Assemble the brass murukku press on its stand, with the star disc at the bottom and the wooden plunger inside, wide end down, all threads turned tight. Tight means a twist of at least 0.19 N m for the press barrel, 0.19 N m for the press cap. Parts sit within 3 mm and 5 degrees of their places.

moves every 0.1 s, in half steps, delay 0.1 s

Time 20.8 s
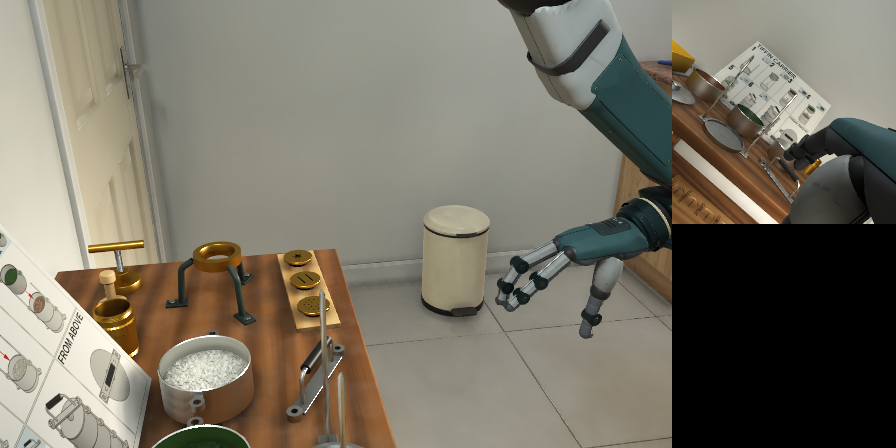C523 R561600412455588486413453484096t515488623i521606624m504606625e548504413

hold
Rm500498500
Ri498500500m500481499
Ri496500500m500456485
Ri495500500m501445462
Rm502459456
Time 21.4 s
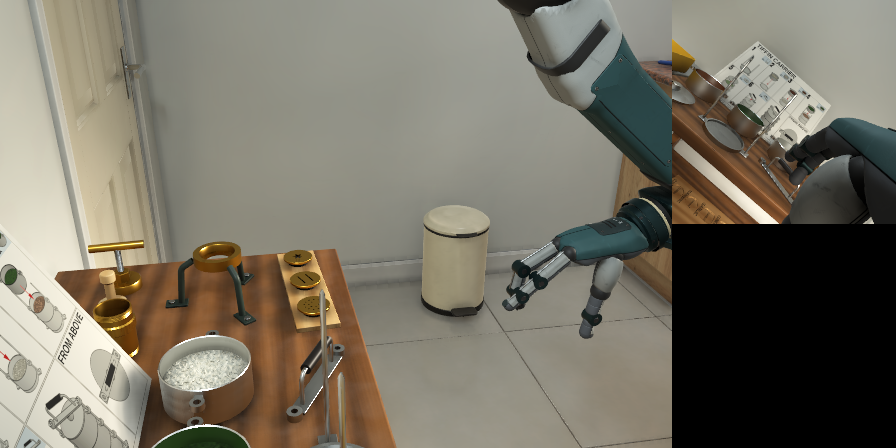C523 R561600412455588486413453484076t515488623i517605624m505552599e548504413

Ri498500500m502483469
hold
Rm500499494
Rm500500496
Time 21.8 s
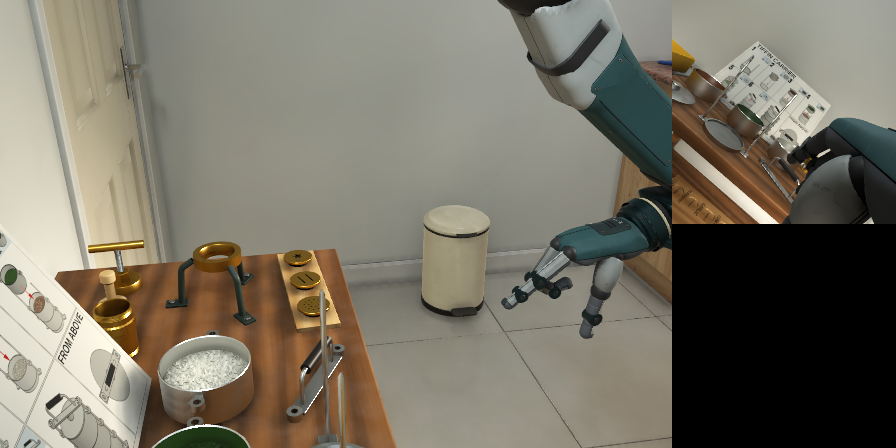C523 R561600412455588486413453484072t515488623i516605624m506544578e548504413

Rm500500497 B504500500
B515500500
B531500500
B545500500
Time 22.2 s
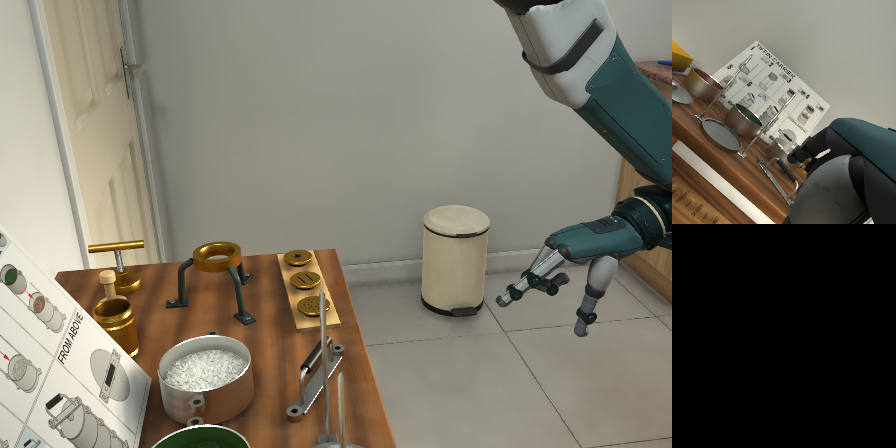C523 R556599414454588486414452484072t515488623i516605624m506544575e542504416

B555500500
B560500500
B561500500
B557500500
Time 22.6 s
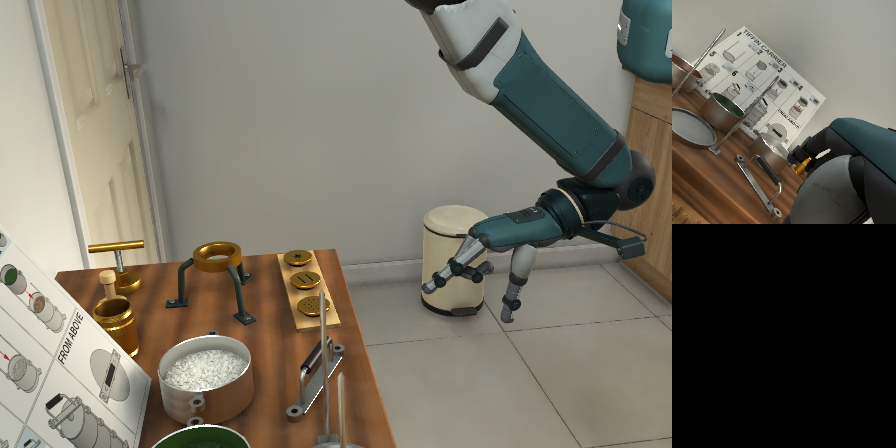C523 R533600424455588486413453484072t515488623i516605624m506544575e521504425

B549500500
B537500500
B522500500
hold
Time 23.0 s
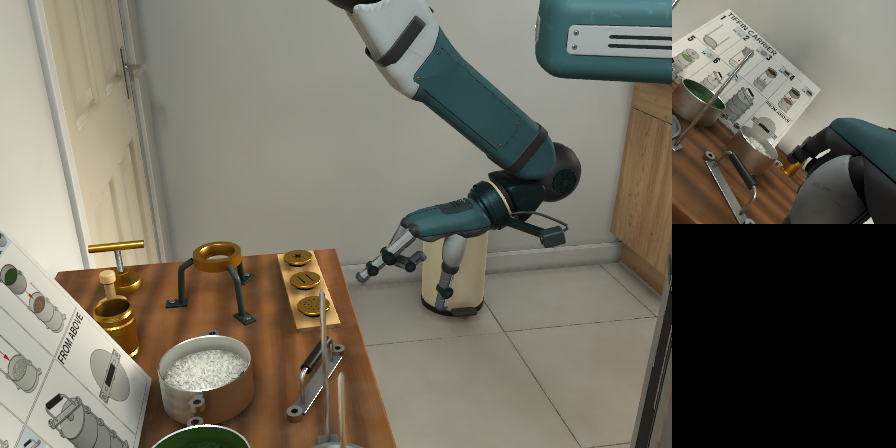C523 R518600430455588486413453484072t515488623i516605624m506544575e506504431

hold
hold
hold
hold
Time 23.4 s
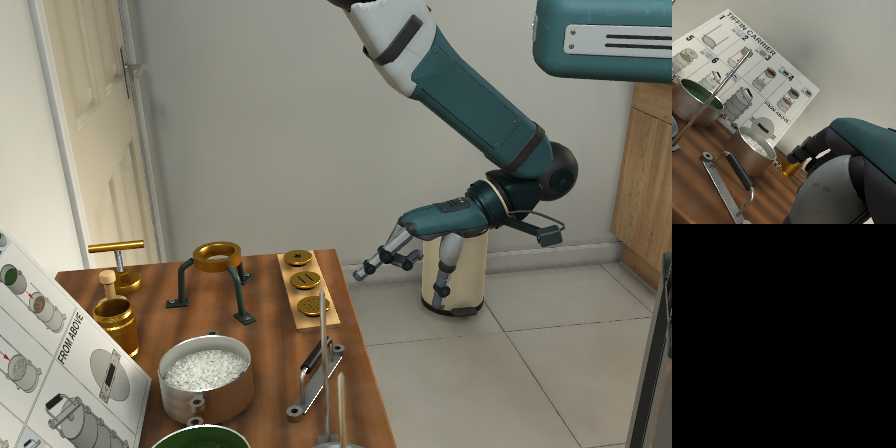C523 R519600430455588486413453484072t515488623i516605624m506544575e506504431

R491496505500502500500t500510501i500490501
R481490512498508498500t500512501i500489501
R468490534491522495500t500514501i500486501
R459494559483534494500t500512500i500487500
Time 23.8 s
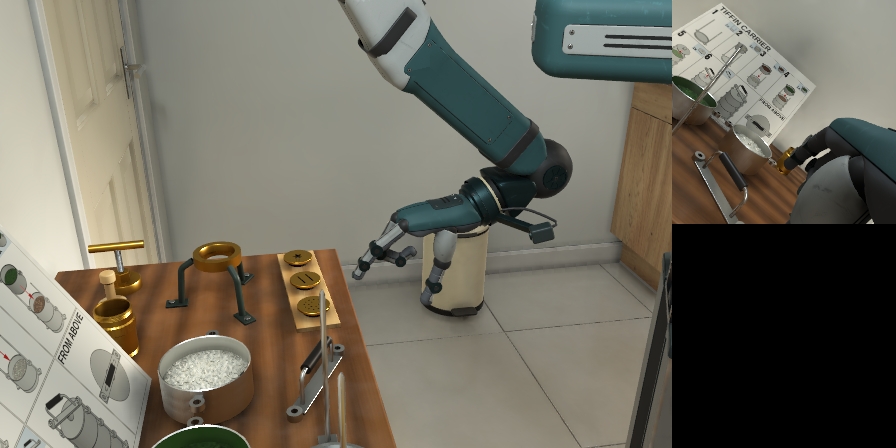C523 R515598433455588487412454491054t515500624i516593625m506544575e504500436

R455498580475546493500t500502500i500497500
R456500594469554492500t500511500i500489500m500500498
R459504599465556490500t500505500i500496500m500500499
R463506599463556492500t500504500
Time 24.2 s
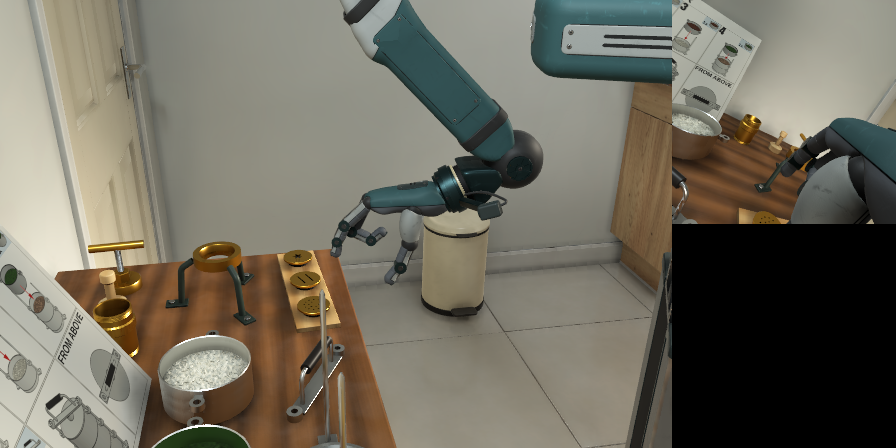C523 R506599450455588484413462532038t515510625i516582625m506544573e502493457

R465508601461556494500t500507500i500493500
R466510603462556498500t500501500i500501500m500500501
R468514606462556500500
R466516609462554500500
